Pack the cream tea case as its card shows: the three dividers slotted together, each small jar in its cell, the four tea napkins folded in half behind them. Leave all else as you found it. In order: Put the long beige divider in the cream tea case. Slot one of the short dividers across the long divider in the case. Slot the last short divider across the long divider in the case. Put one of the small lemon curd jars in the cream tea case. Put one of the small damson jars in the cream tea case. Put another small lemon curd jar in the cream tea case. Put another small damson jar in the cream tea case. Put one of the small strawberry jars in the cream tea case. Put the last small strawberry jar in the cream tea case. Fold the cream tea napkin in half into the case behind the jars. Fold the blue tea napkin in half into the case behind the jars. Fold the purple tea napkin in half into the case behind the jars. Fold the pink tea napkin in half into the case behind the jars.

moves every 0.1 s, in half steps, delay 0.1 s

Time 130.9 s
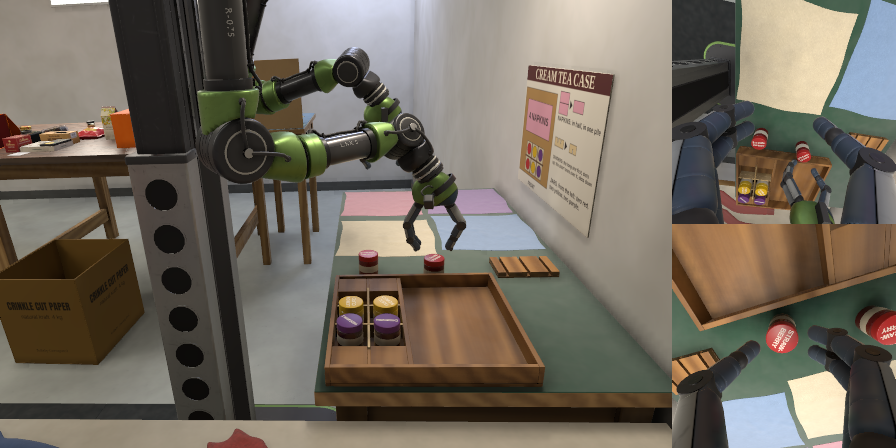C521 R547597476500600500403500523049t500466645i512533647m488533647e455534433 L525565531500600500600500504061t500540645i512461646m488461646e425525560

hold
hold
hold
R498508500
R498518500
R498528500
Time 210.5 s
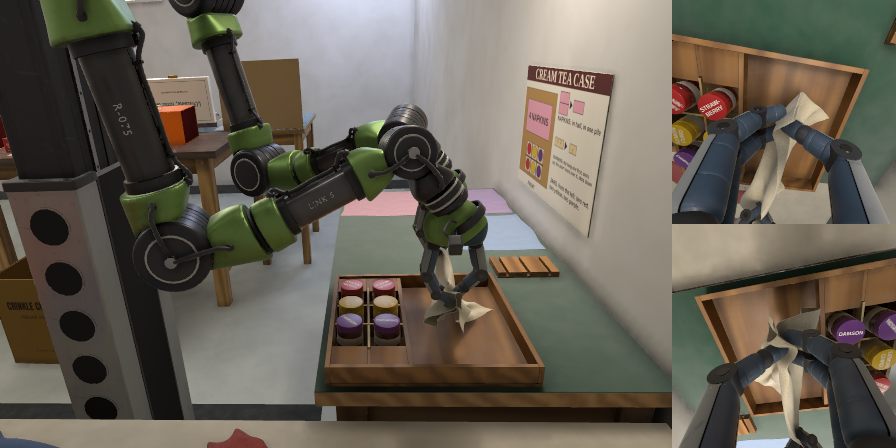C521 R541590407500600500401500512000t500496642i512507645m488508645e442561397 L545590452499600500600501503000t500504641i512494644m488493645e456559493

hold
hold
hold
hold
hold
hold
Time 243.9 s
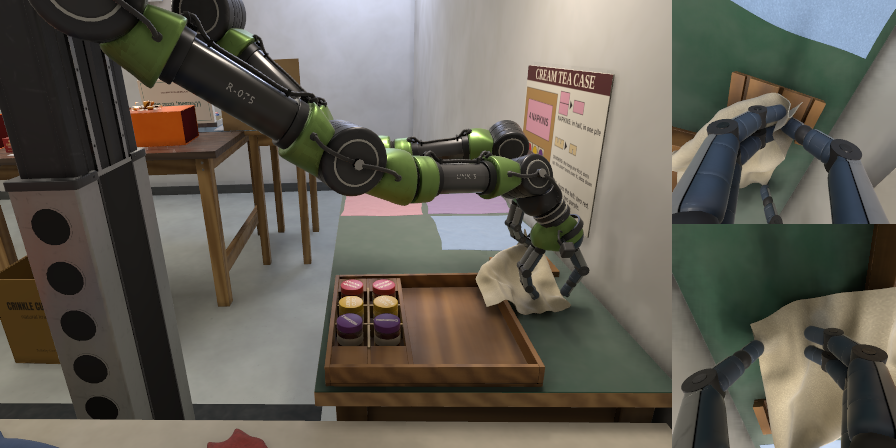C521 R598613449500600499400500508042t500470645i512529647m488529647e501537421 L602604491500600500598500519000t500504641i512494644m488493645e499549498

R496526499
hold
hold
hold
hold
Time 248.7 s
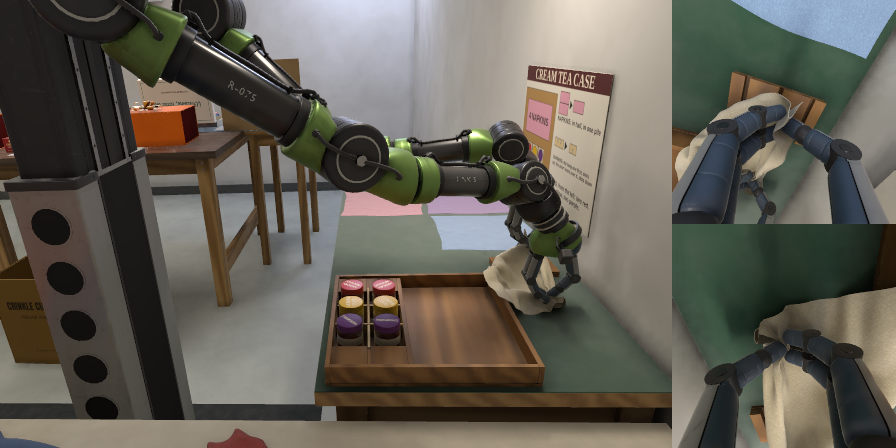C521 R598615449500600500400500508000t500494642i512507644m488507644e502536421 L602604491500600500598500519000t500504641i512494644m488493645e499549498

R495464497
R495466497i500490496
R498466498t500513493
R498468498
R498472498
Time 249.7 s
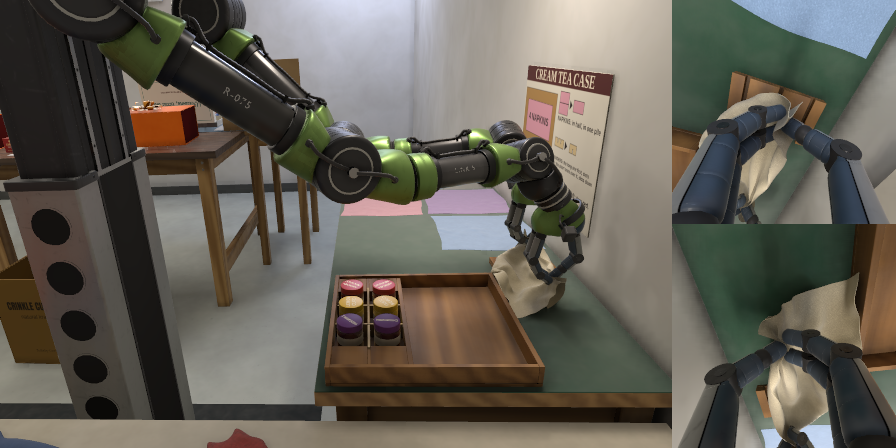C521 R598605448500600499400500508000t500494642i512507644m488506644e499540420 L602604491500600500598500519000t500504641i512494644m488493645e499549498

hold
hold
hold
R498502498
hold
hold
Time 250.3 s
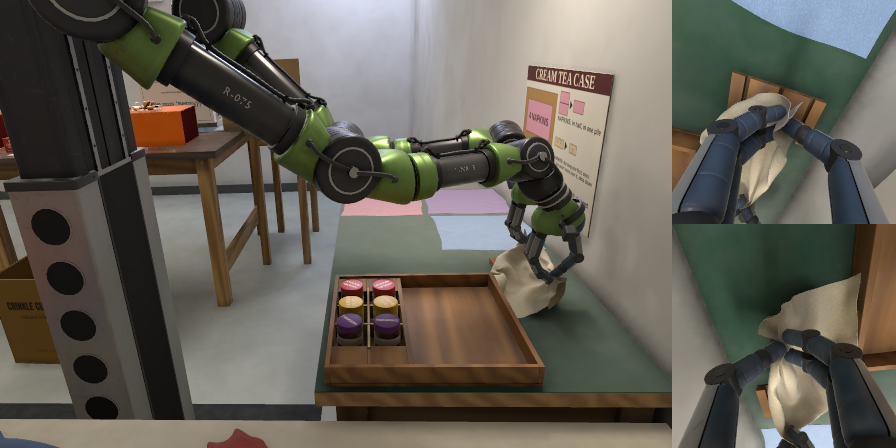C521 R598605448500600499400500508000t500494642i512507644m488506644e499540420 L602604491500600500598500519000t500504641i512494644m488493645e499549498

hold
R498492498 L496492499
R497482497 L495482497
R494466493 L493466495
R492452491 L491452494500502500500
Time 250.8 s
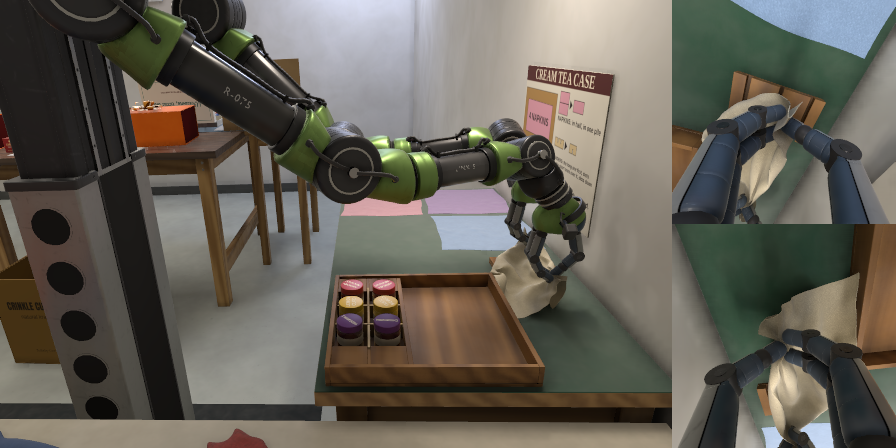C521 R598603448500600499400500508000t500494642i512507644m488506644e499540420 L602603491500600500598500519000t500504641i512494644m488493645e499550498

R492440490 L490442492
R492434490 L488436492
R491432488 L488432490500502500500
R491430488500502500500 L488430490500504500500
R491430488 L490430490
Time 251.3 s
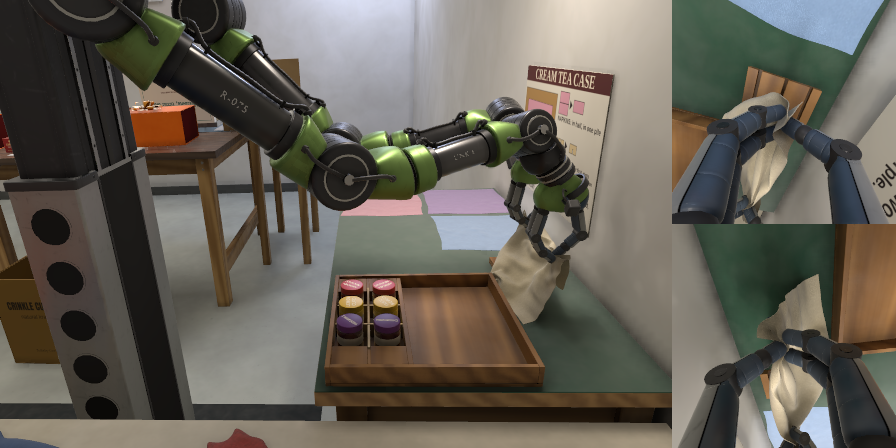C521 R597591446500600500400500508000t500494642i512507644m488506644e497542419 L601591489500600500598500518000t500504641i512494644m488493645e498550497

R491428488 L490430490500504500500
R491430486 L490432490
R490430482 L487432486500504500500
R489434476500502500500 L485434479
R487438468 L484438471500504500500
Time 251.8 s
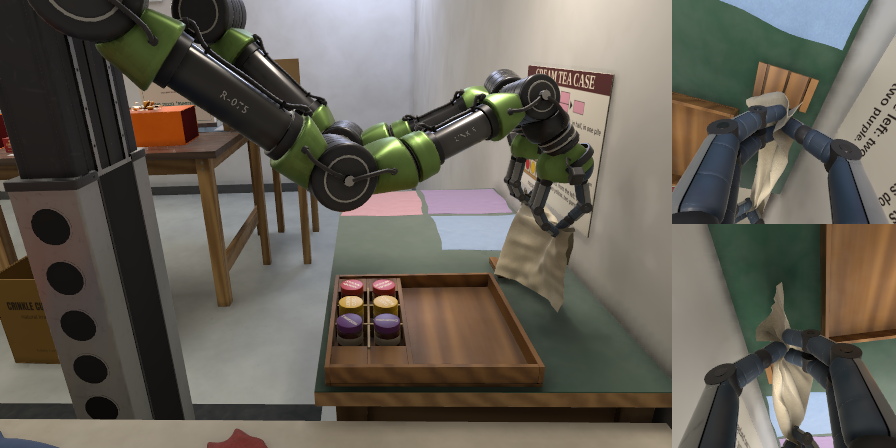C521 R595577444500600500400500509000t500494642i512507644m488506644e497543418 L599577487500600500599500515000t500504641i512494644m488493645e499549496

R483444457 L481444459500504502500
R481452447500502500500 L479452451500506502500
R480462437500504500500 L477460441500506500500
R479470431 L478468435500506500500
R479476429500504502500 L477474429500506500500
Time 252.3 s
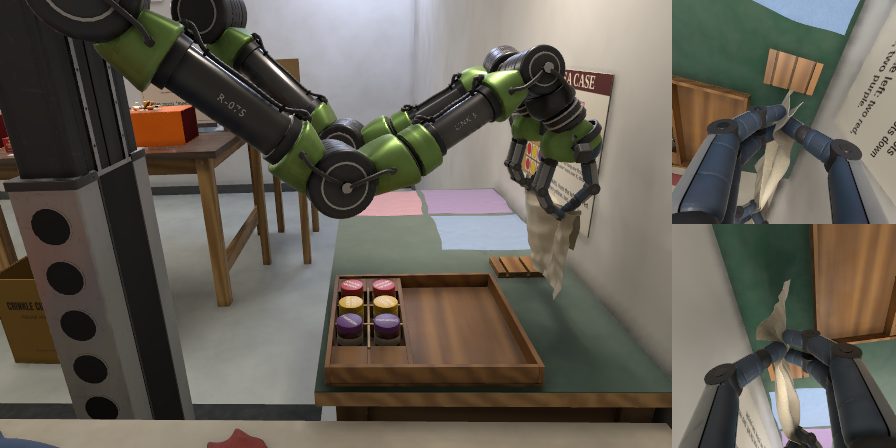C521 R592566433501600500401501511000t500494642i512507644m488506644e497545413 L595566477500600500599500511000t500504641i512494644m488493645e500547491

R478480427500504502500 L477478429500506500500
R478480427 L476482427500506500500
R478482425500504500500 L477482429500506500500
R478482427 L476482427500506500500
R478482427500504500500 L475482430500506500500
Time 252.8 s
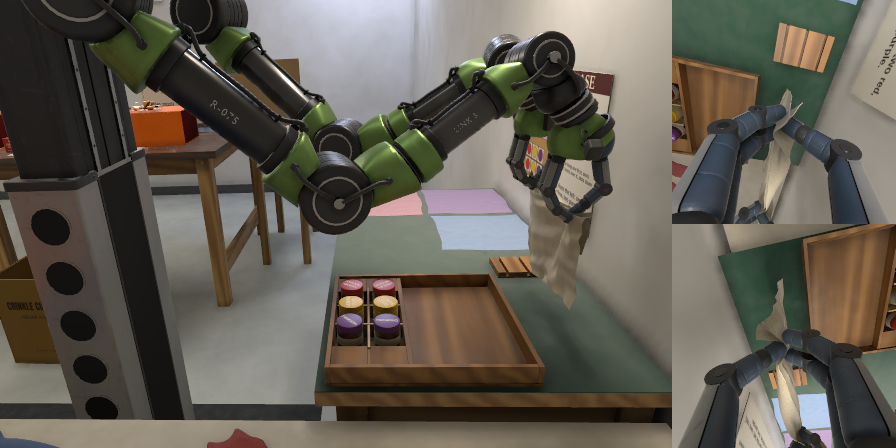C521 R588563420500600500401500513000t500494642i512507644m488506644e496547408 L591562464500600500600500508000t500504641i512494644m488493645e499546486

R479482431 L476484434500506500500
R481486439 L479486441
R483490450498502500500 L484488452500504500500
R488492464498502500500 L489492466
R492494479 L492496479
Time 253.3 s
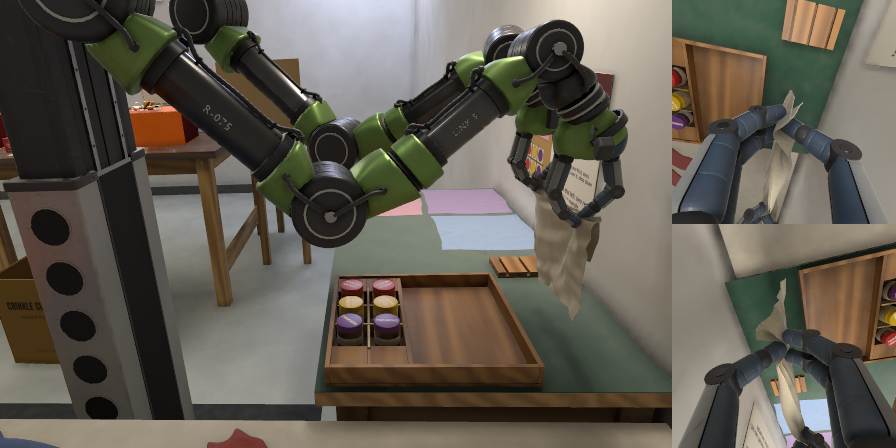C521 R585559407500600500401500515000t500494642i512507644m488506644e494549402 L588559452500600500600500504000t500504641i512494644m488493645e499545480

hold
hold
hold
hold
hold
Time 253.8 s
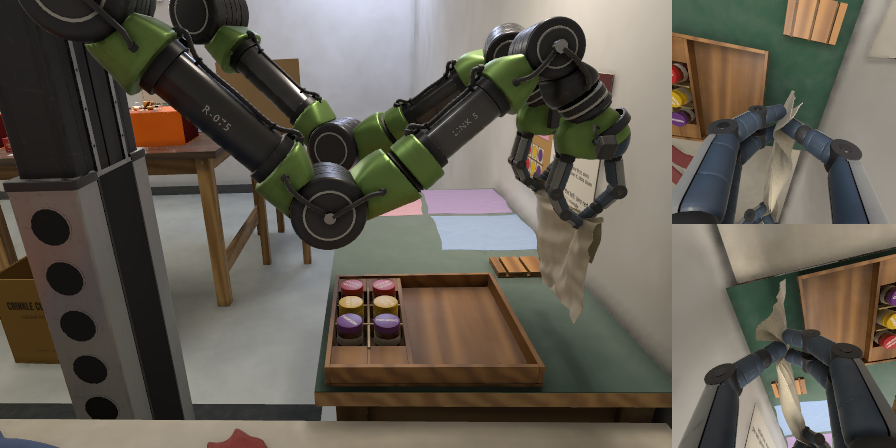C521 R585559405500600499401500515000t500494642i512507644m488506644e494550401 L587559450500600500600500504000t500504641i512494644m488493645e499545479

hold
R498502502
hold
hold
hold
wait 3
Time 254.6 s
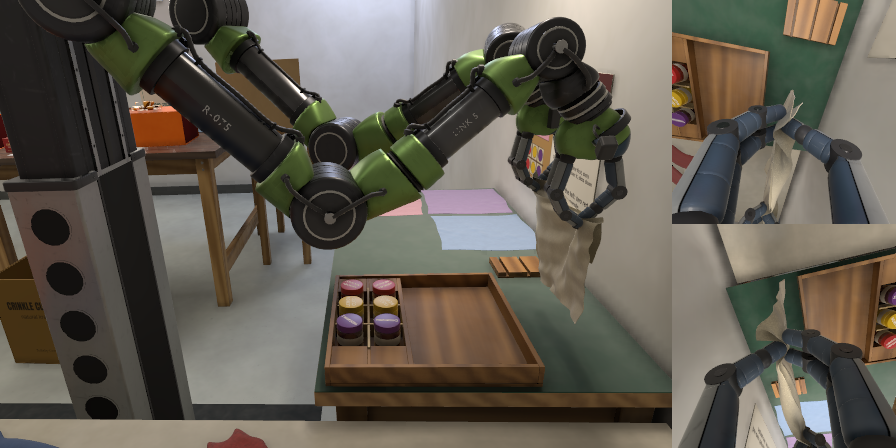C521 R585559405500600499401500515000t500494642i512507644m488506644e494550401 L587559450500600500600500504000t500504641i512494644m488493645e499545479

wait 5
B499503500
B497510500
B494521500
B491532500
B487542500
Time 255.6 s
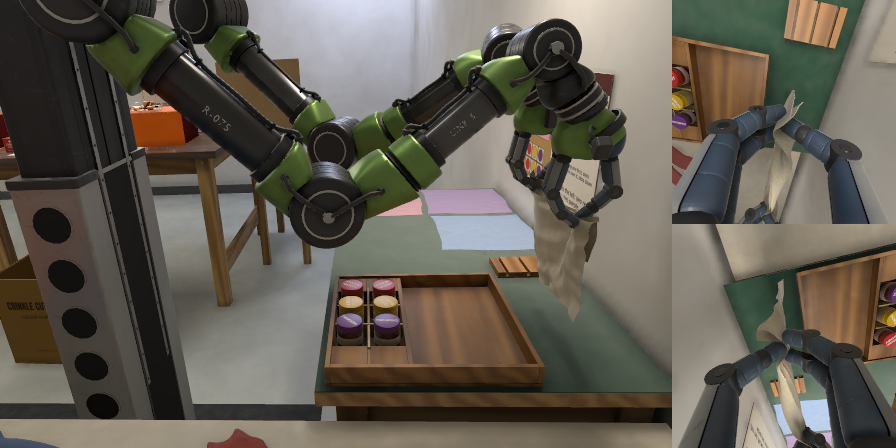C521 R583559410500600500401500516000t500494642i512507644m488506644e492550409 L586559455500600501600500504000t500504641i512494644m488493645e497545487

B485551500
B483557500
B482562500
B481564500
B481564500
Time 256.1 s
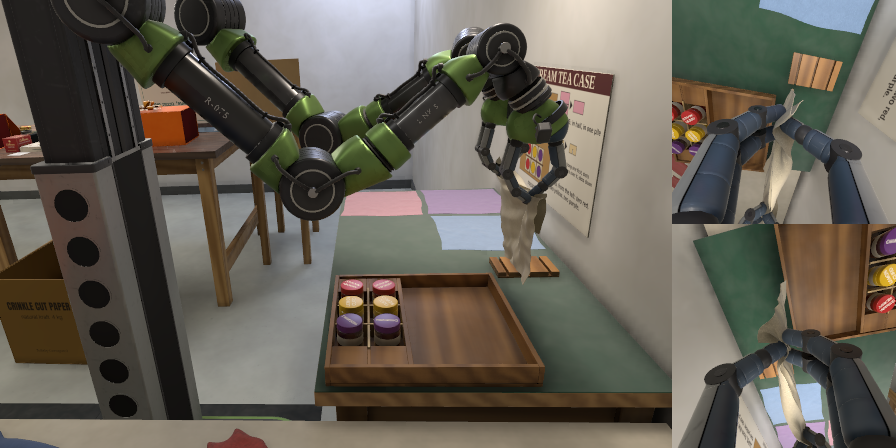C521 R576559441500600500401500515000t500494642i512507644m488506644e484550440 L578559485500600500600500504000t500504641i512494644m488493645e489545518

B481563500
B482560500
R498500498 B484554500
B487546500
R499502494502500500500 B489538500
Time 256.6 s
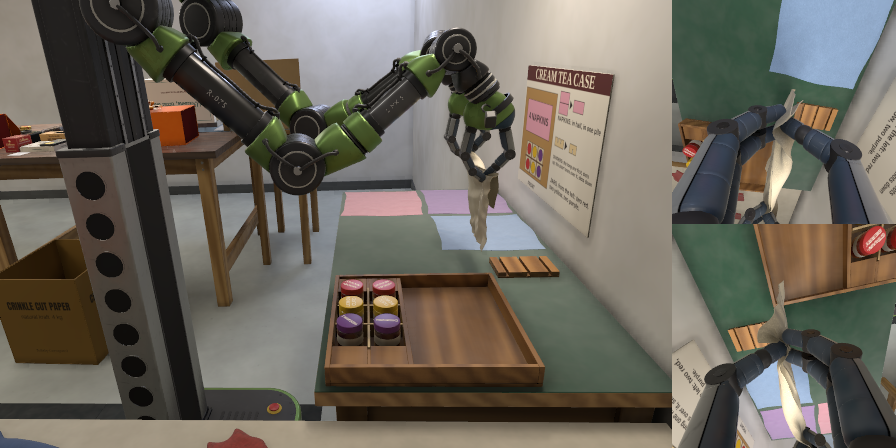C521 R568559471500600499401500516000t500494642i512507644m488506644e478550466 L570559515500600500600500504000t500504641i512494644m488493645e482545543

B492528500
B495516500
hold
hold
B500500500
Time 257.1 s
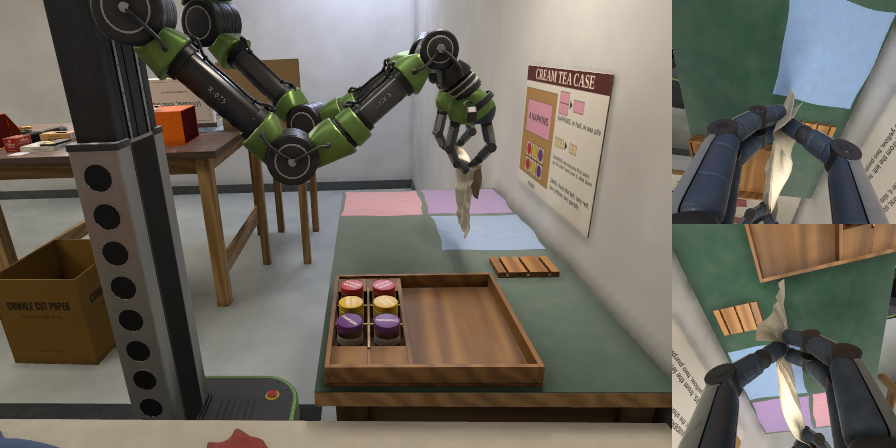C521 R565559484500600499401500516000t500494642i512507644m488506644e475550478 L567559529500600500600500504000t500504641i512494644m488493645e479545556

hold
hold
hold
hold
hold
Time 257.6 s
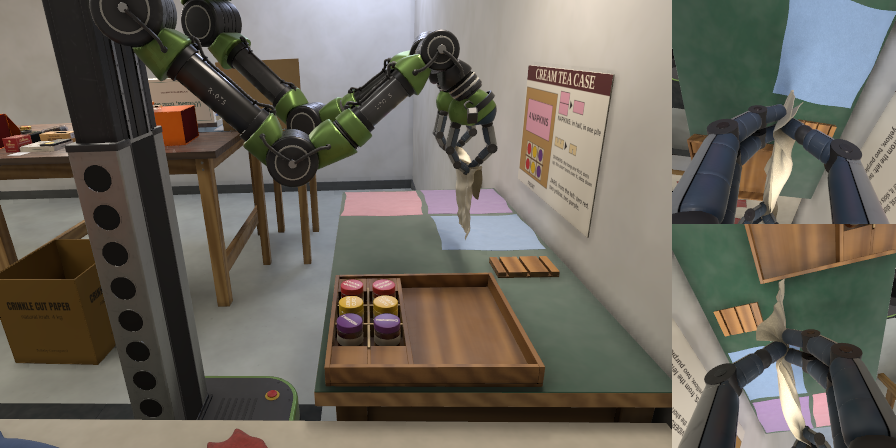C521 R565559483500600500401500515000t500494642i512507644m488506644e474550479 L567559528500600500600500504000t500504641i512494644m488493645e479545556

hold
hold
hold
hold
hold
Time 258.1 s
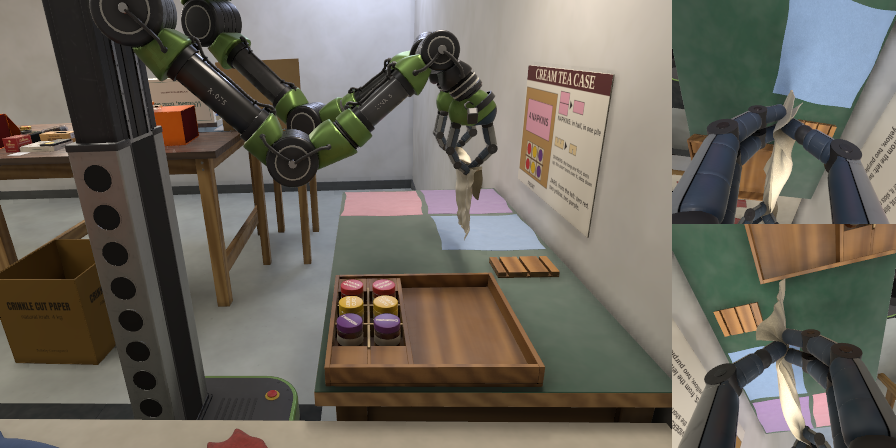C521 R565559483500600500401500516000t500494642i512507644m488506644e474550479 L568559528500600500600500504000t500504641i512494644m488493645e479545556

hold
hold
hold
hold
hold
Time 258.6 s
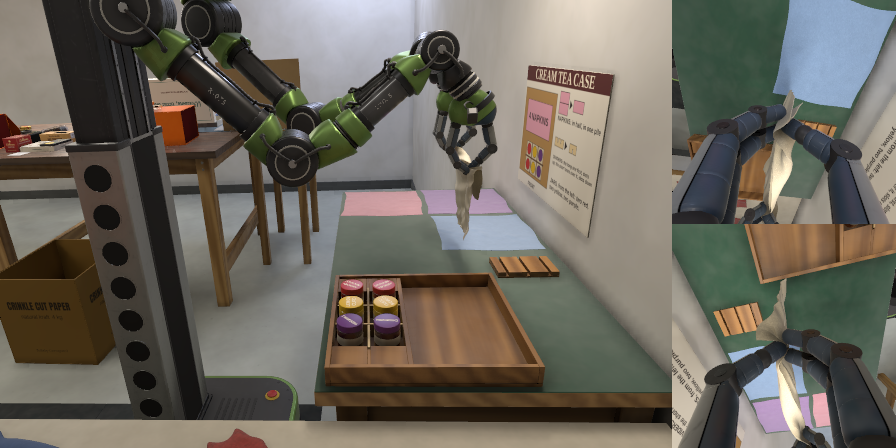C521 R565559483500600500401500516000t500494642i512507644m488506644e474550479 L568559528500600500600500504000t500504641i512494644m488493645e479545556

hold
hold
hold
hold
hold
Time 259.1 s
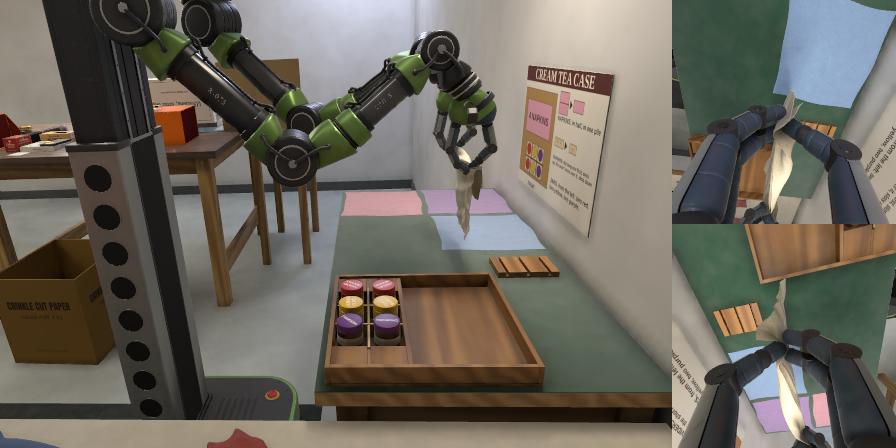C521 R565559483500600500401500516000t500494642i512507644m488506644e474550479 L568559528500600500600500504000t500504641i512494644m488493645e479545556

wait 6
R488502502 L488502502
R476504503 L476502503
R458508503 L458504505
R442512504 L442504504
R424516506 L422508506
R408520507 L408510507
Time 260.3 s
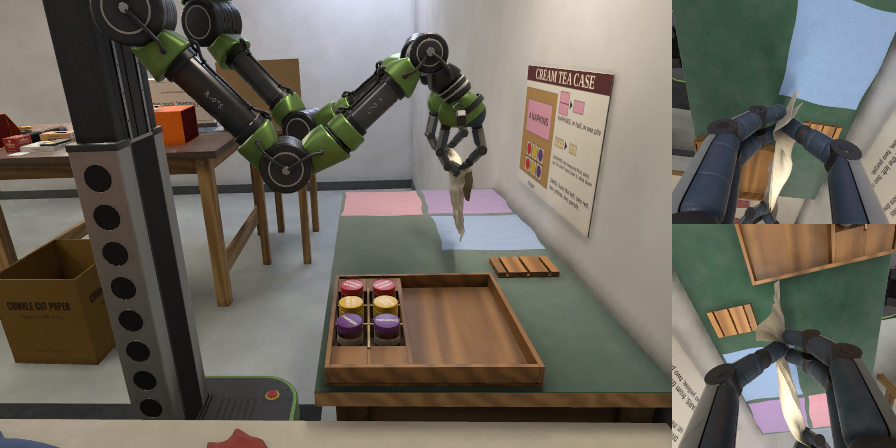C521 R559560483500600500401500516000t500494642i512507644m488506644e471553479 L561559528500600500600500504000t500504641i512494644m488493645e476548557

R393524508 L391512509
R383526508498498500500 L383512508
R377528508 L377512510500502502500
R373526508 L373514510
R373528508500498502500 L373514510
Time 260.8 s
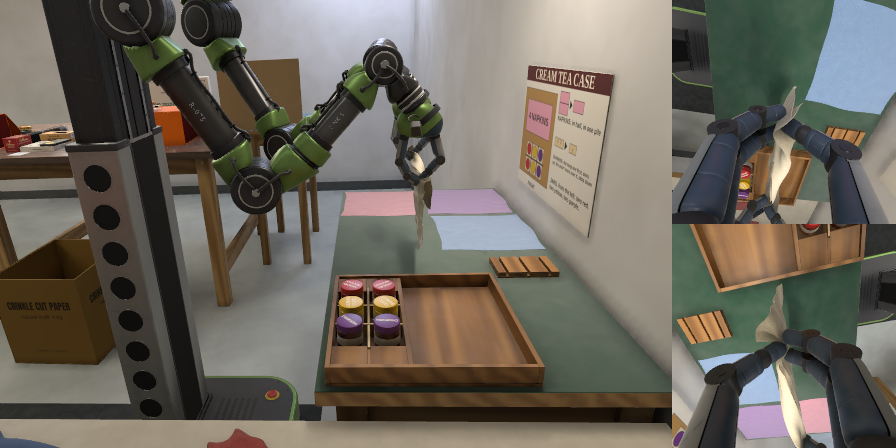C521 R538565485501600499401501515000t500494642i512507644m488506644e455563478 L540561530501600500600499503000t500504641i512494644m488493645e462559559

R373528508 L373514510
R375528508 L373514510
R375526508 L373514510
R375526510 L373514510
R375528508 L373514510500502500500
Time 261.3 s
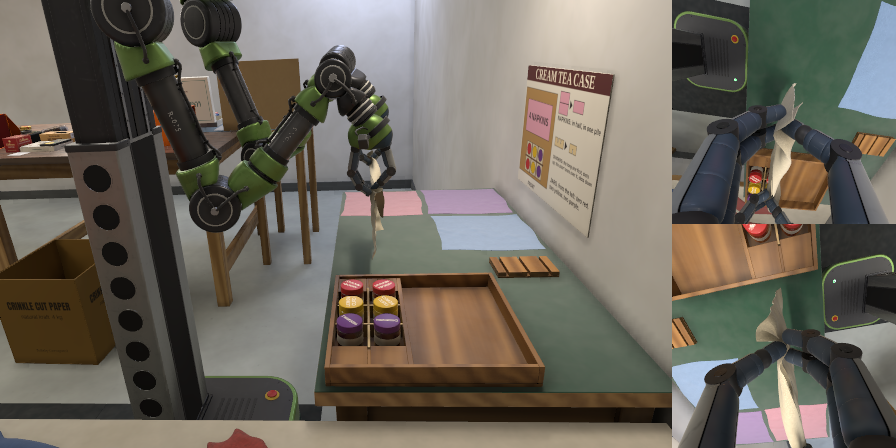C521 R513570486501600500401501514000t500494642i512507644m488506644e434572477 L515564531500600500600500503000t500504641i512494644m488493645e446568564

R377528508498498502500 L377514510
R385528506 L383514508
R399532507 L400520509
R417538505 L418528507
R442548504 L442540506
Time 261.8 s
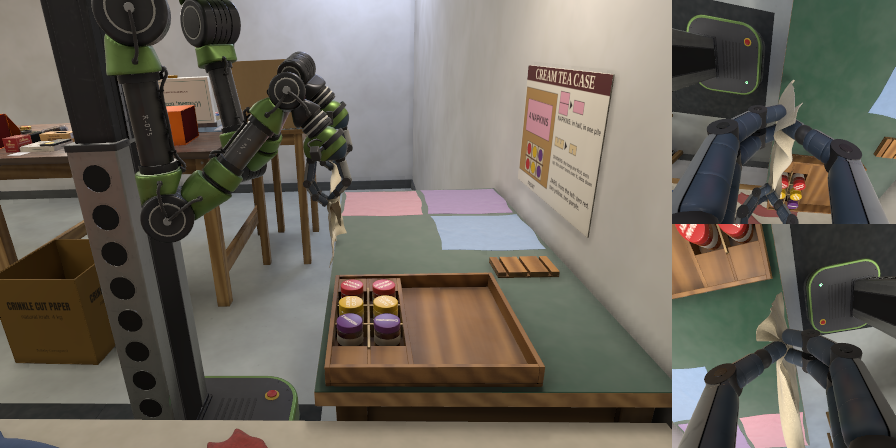C521 R490575488500600499401500513000t500494642i512507644m488506644e410574472 L492567533501600500600499502000t500504641i512494644m488493645e429573571

R462554502 L462550504
R482560500 L482558504500500502500
R498562498 L498560502
R512558499 L515560501
R524556499 L529560500
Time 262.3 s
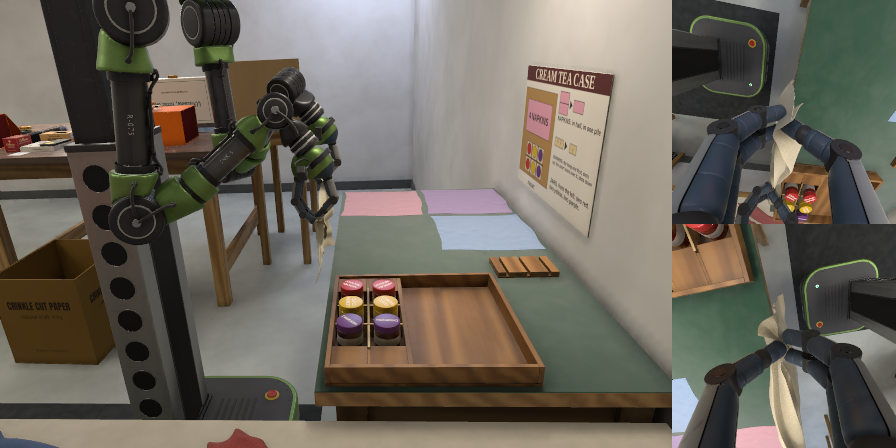C521 R484585488500600499401500513000t500494642i512507644m488507644e397573467 L487576533500600500600500502000t500504641i512494644m488493645e420574579

R535548499 L541552500
R542540497 L551544499
R546534496 L559538498
R549530498 L561534497
R549528498 L563532497
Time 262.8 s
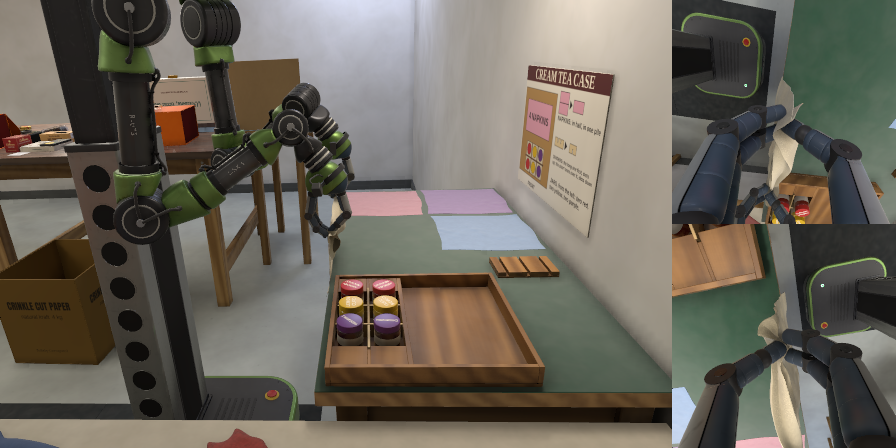C521 R492593488499600499401500513000t500494642i512507644m488507644e399574469 L496585533500600500600500502000t500504641i512494644m488493645e420574579

R549524498 L561530497
R549524498 L561532497
R546526496 L559534498
R547528498 L557538498
R547530498 L555540499
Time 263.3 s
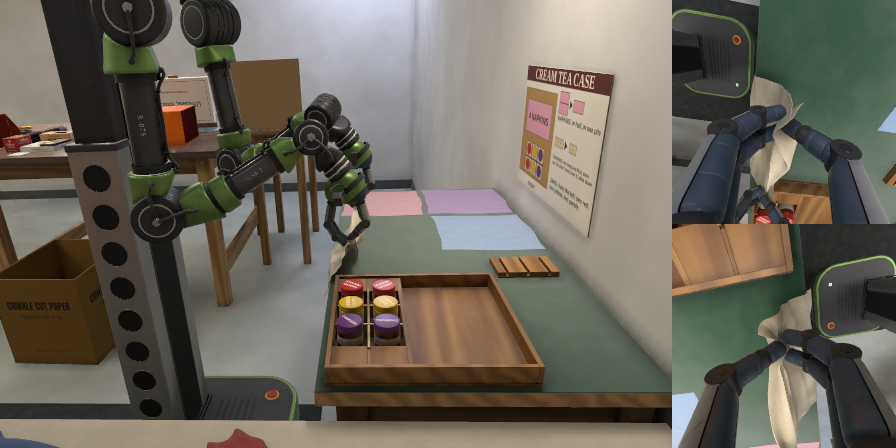C521 R502599487499600499401499513000t500494642i512507644m488506644e406574471 L508591532499600500600501502000t500504641i512494644m488493645e426574576

R547530498 L553542499
R544530497 L553542499
R544530497 L553542499
R542530497 L553542499
R540528498 L551540497
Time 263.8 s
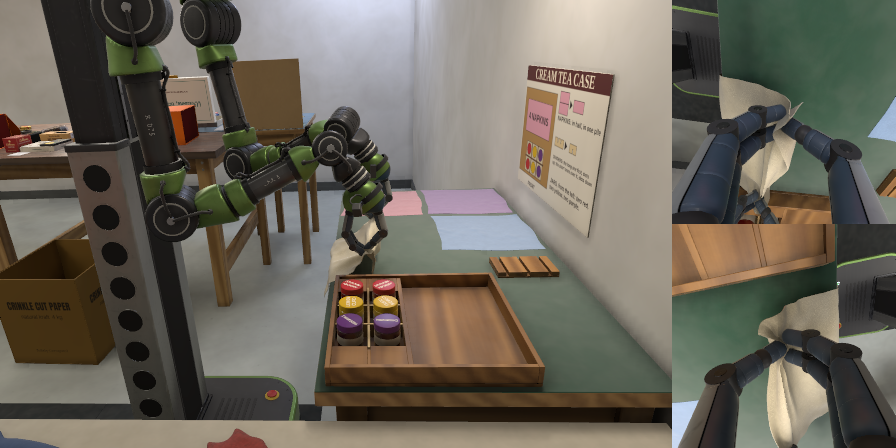C521 R511605487499600499401499513000t500494642i512507644m488506644e413574473 L519600532499600500600501502000t500504641i512494644m488493645e431573573

R538526498 L547538498
R536524498 L544534497
R535522499 L541532500
R533522499 L538530498
R533522499 L538530498
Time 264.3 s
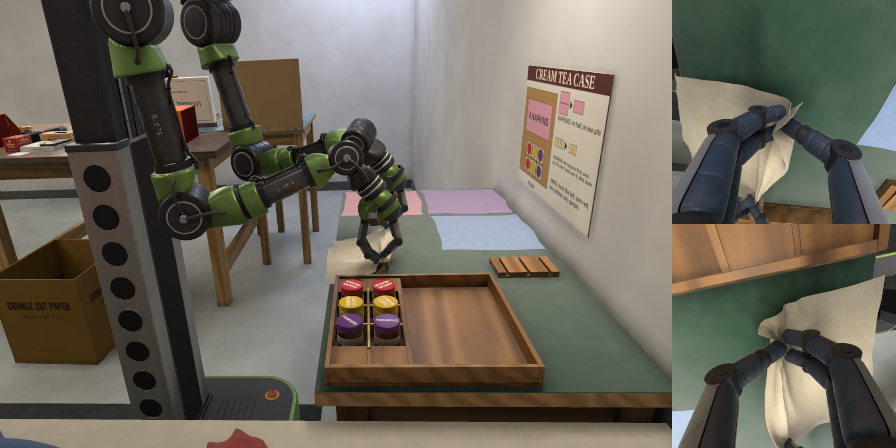C521 R519609486499600499401499513000t500494642i512507644m488506644e419574474 L529607531500600500600500502000t500504641i512494644m488493645e437571571

R533520499 L539530500
R530520498 L541528500
R532520497 L541528500
R530520498 L538528498
R526518499 L535524499
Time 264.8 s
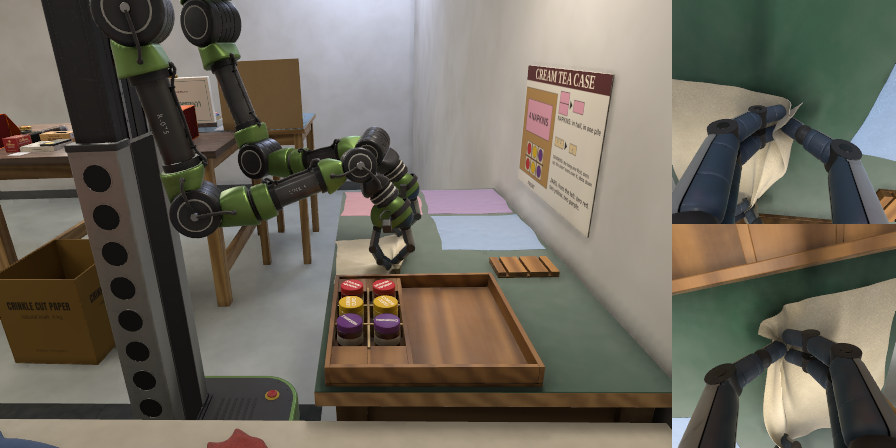C521 R526614486499600499401499513000t500494642i512507644m488506644e424573475 L537612531500600500600500502000t500504641i512494644m488493645e442570569

R522514499 L527520500
L516512501
hold
hold
hold
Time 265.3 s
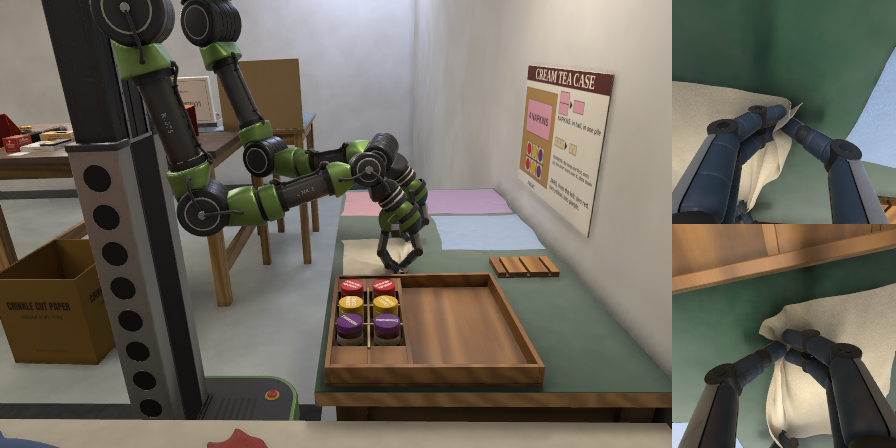C521 R530615486500600499401500513000t500494642i512507644m488507644e428573475 L541615531500600500600500502000t500504641i512494644m488493645e446568568

hold
R498510500 L500510502
R498516500 L498516502
R498516500 L498516502
hold
hold
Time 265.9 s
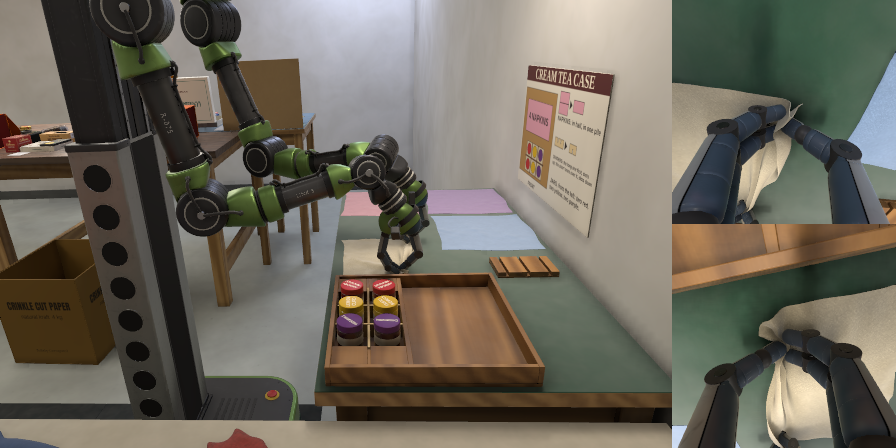C521 R530617486500600499401500513000t500494642i512507644m488506644e428573475 L542617531500600500600500502000t500504641i512493644m488493644e446568568

hold
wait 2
R510506498t500510495i500494497m500491496 L512506499t500491496i500507496m500509496
R522506497t500495501i500507501m500506500 L524506499t500507501i500494500m500495500
R534506497t500477504i500522503m500521502 L535506499t500523504i500478502m500479502
R536504498t500474504i500526503m500526503 L535506499t500529505i500478503m500478502
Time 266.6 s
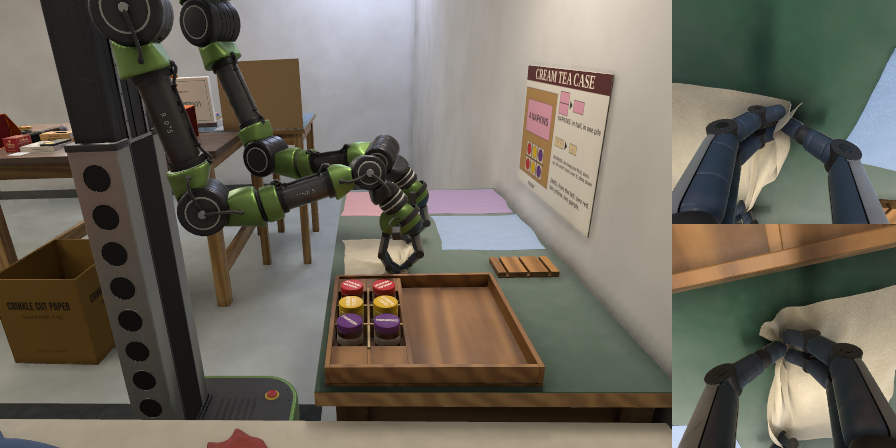C521 R531617486500600499401500513000t500494642i512508644m488507644e429573475 L543617531500600500600500502000t500504641i512492644m488492645e448568567

R528504498t500475503i500526502m500527502 L526504499t500526503i500476502m500474502
Ri500522501m500523501 Li500480501m500478501
Rt500490500i500517500m500519500 Li500483500m500481500
R496508501t500493500i500513500m500514500 Li500486500m500485500
Lt500501500i500489500
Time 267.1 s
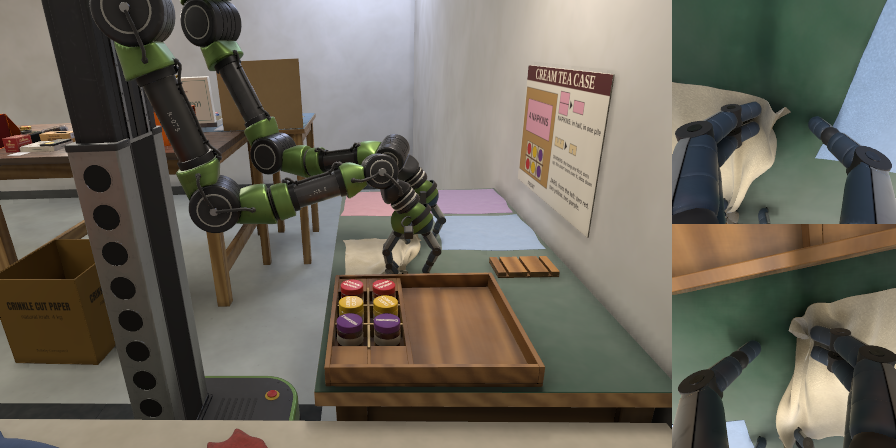C521 R537617485500600499401500513057t500465645i512538646m488539646e434572476 L548617531500600500600500502054t500536645i512465646m488463646e452566566

Rt500496500i500505501m500505501 Lm500494500
Rt500498500i500501501m500502501 Li500495501m500497500
Ri500499501m500500501 Li500498501m500499501
Rt500502500i500498501m500499501 Li500499501m500501501
Rt500503500i500496501m500497501 Li500500501m500502501
Rt500503500i500495501m500496501 Li500501501m500503501
